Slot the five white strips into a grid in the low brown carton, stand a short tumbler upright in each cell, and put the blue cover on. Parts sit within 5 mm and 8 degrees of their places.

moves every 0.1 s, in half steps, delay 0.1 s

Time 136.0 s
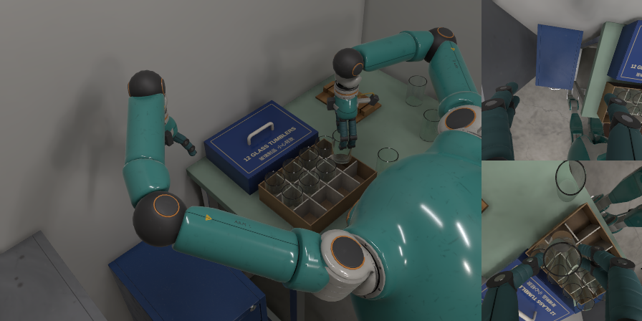C546 R549757509500600499511499401048t500467645i512532646m488533646e613714546 L440726459500600500570500572126t500575645i512426647m488426647e453681387

R502540500
R500554500
R500556500
R500546500
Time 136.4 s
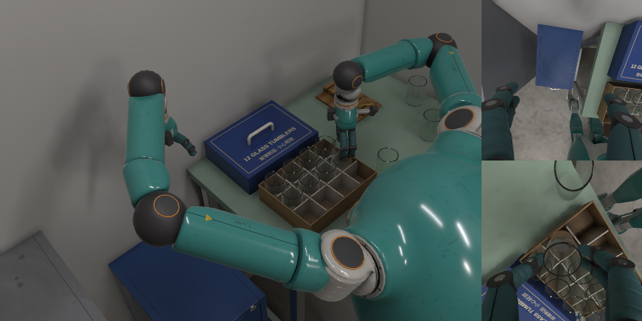C546 R549768509500600499511499401048t500467645i512532646m488533646e614720546 L440726459500600500570500572126t500575645i512426647m488426647e453681387

R500532500
R500522500
hold
hold
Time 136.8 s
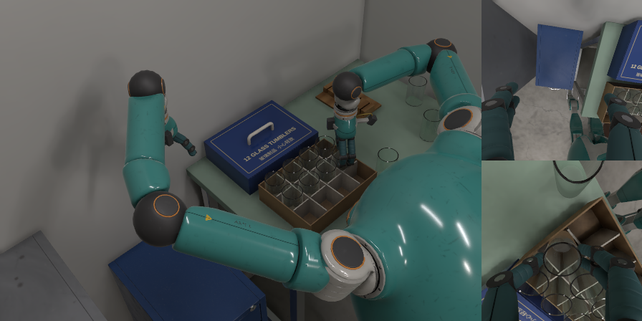C546 R550774509500600499511499401048t500467645i512532646m488533646e615723546 L440726459500600500570500572126t500575645i512426647m488426647e453681387

R500500500
hold
Rt500508499i500494499m500493499
Rt500503500i500498500m500497500
Rt500499500i500501500m500501500
Rt500498500i500502500m500502500
Rt500497500i500503500m500503500
Rt500496500i500504500m500504500
Rt500495500i500505500m500504500
hold
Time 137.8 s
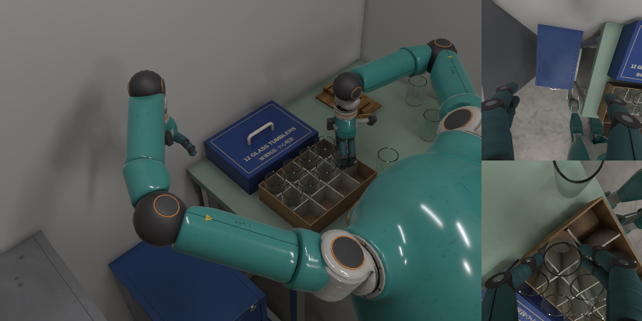C546 R550773509500600499511499401056t500463645i512535647m488537647e615723546 L440726459500600500570500572126t500575645i512426647m488426647e453681387

Rt500498500
hold
R500498500
R500488500
R500472500t500498500i500502500m500502500
